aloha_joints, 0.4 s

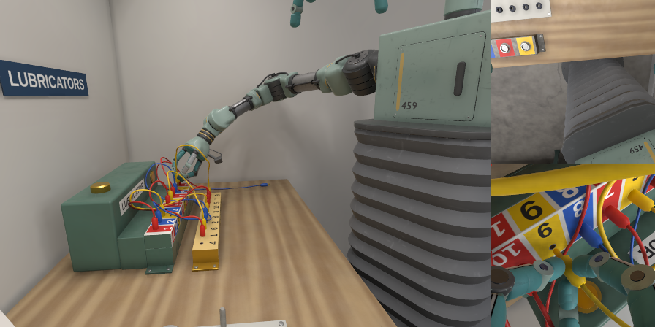R joints 51 87 -76 88 115 -25 -24, 502 -576 129, 69 14 -71, 67 23 70, 11, tips 0 -17 146, 13 0 144, -11 1 143. L joints 130 9 -85 85 -98 129 -54, 383 -22 518, 0 0 -100, 0 -100 0, 142, tips 0 82 147, 71 -41 147, -71 -41 147. Torso joints 474. Base. Camera 736 344 384, -46 -86 -23, -88 48 -3
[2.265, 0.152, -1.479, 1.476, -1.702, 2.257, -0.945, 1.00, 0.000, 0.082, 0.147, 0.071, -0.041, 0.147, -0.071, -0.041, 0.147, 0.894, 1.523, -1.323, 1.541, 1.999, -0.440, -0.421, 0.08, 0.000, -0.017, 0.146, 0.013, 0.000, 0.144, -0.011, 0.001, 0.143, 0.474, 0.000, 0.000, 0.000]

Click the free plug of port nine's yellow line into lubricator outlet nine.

[2.265, 0.152, -1.479, 1.476, -1.702, 2.257, -0.945, 1.00, 0.000, 0.082, 0.147, 0.071, -0.041, 0.147, -0.071, -0.041, 0.147, 0.875, 1.501, -1.326, 1.511, 2.029, -0.412, -0.475, 0.00, 0.000, -0.014, 0.145, -0.006, -0.002, 0.134, 0.007, -0.003, 0.134, 0.474, 0.000, 0.000, 0.000]
